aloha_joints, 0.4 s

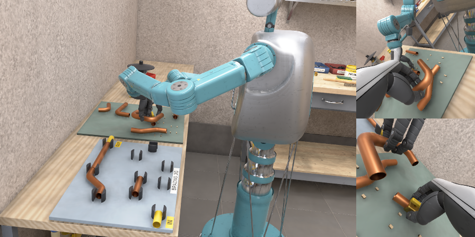R joints 50 -1 -59 77 16 -70 34, 523 81 25, 0 0 -100, 89 45 0, 21, tips 14 26 124, 24 62 126, 7 64 125. L joints 63 49 -60 85 101 -74 -65, 491 230 89, 0 0 -100, 0 100 0, 16, tips 15 -32 124, 24 -63 126, 6 -63 125. Torso joints 317. Base. Camera -98 1451 634, 31 -87 -37, -93 -37 8
[1.102, 0.850, -1.044, 1.477, 1.770, -1.288, -1.131, 0.17, 0.015, -0.032, 0.124, 0.024, -0.063, 0.126, 0.006, -0.063, 0.125, 0.875, -0.024, -1.027, 1.346, 0.288, -1.225, 0.586, 0.22, 0.014, 0.026, 0.124, 0.024, 0.062, 0.126, 0.007, 0.064, 0.125, 0.317, 0.000, 0.000, 0.000]

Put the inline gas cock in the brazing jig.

[1.102, 0.851, -1.043, 1.478, 1.771, -1.288, -1.130, 0.01, 0.018, -0.052, 0.117, 0.022, -0.052, 0.122, 0.006, -0.052, 0.121, 0.890, -0.023, -1.016, 1.378, 0.299, -1.265, 0.584, 0.07, 0.017, 0.051, 0.117, 0.022, 0.049, 0.122, 0.006, 0.054, 0.121, 0.317, 0.000, 0.000, 0.000]
